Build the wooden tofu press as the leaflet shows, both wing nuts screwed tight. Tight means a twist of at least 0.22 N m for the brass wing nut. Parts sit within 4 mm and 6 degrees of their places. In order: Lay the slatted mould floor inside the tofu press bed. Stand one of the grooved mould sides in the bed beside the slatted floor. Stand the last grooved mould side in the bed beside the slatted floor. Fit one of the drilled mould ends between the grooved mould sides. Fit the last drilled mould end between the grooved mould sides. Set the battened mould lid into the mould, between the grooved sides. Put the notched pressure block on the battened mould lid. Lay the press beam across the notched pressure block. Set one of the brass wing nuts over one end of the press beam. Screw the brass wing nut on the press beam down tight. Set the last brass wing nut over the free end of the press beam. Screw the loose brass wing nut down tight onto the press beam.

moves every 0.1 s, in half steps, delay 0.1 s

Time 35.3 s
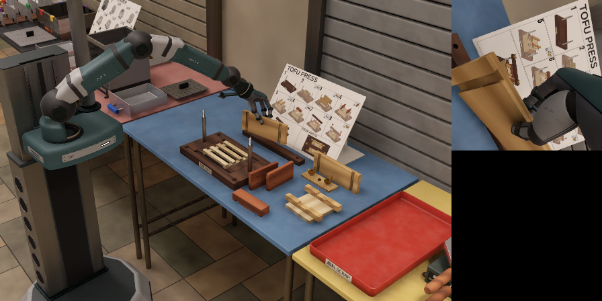C531 R535750732531591472567500574011t515532624i521557626m504558625e426663697

R498426499
R498412499
R500404497502502501500
R500404497502504504500
R495412494506510509500
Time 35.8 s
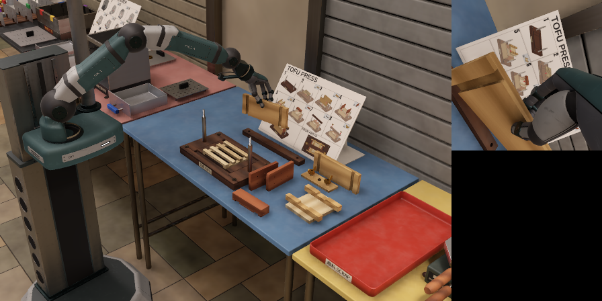C531 R534729732530591472568500573011t515532624i521557626m504558625e421655696

R493424490509518514500
R491452486511524518500
R489478485513526519500
R489500485513528519500
R488508486513528519500
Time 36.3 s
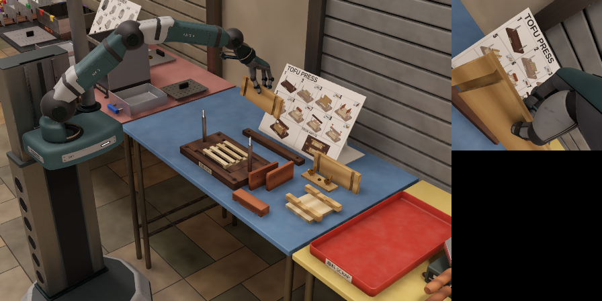C531 R531718729513597477579504561011t515532624i521557626m504558625e420654694

R486512485512528521500
R486512485512530521500
R486512485510530520500
R487512483510530520500
R487512483509530519500
